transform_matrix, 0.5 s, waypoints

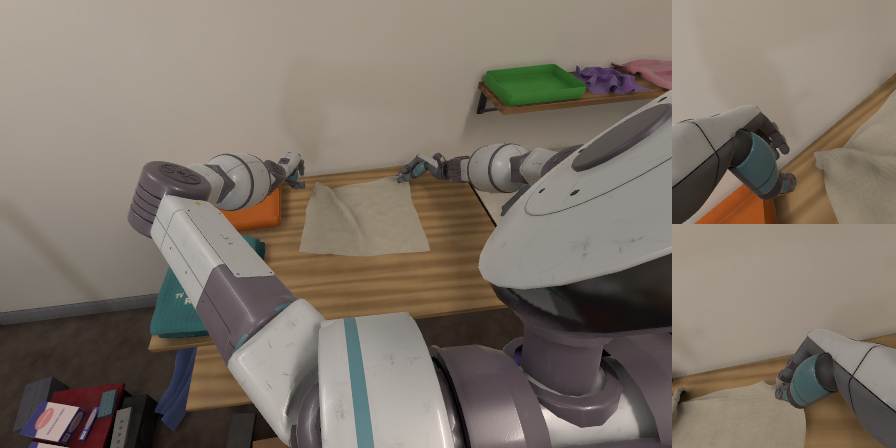R 1035 -79 815, 11 77 -62, 99 -14 0, 0, tips 22 50 154, 30 63 155, 11 61 155. L 1004 320 885, 41 -10 -91, -88 22 -42, 34, tips 22 -31 153, 30 -85 154, 6 -86 154. Base. Camera -30 212 1660, 71 -1 -71, -8 -99 -6
right matrix: 0.090 0.990 0.112 1.035 0.616 -0.143 0.775 -0.079 0.783 -0.001 -0.622 0.815; gripper: 0.000; thumb: 0.022 0.050 0.154; index: 0.030 0.063 0.155; middle: 0.011 0.061 0.155
left matrix: -0.241 -0.881 0.407 1.004 -0.971 0.219 -0.100 0.320 -0.001 -0.419 -0.908 0.885; gripper: 0.034; thumb: 0.022 -0.031 0.153; index: 0.030 -0.085 0.154; middle: 0.006 -0.086 0.154
base: 0.000 0.000 0.000

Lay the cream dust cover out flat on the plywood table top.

right matrix: 0.092 0.990 0.111 1.035 0.615 -0.144 0.775 -0.079 0.783 -0.003 -0.622 0.814; thumb: 0.026 0.089 0.134; index: 0.028 0.035 0.141; middle: 0.007 0.048 0.147
left matrix: -0.232 -0.899 0.370 0.999 -0.973 0.213 -0.091 0.316 0.003 -0.382 -0.924 0.882; index: 0.029 -0.085 0.154
base: -0.001 0.000 0.000
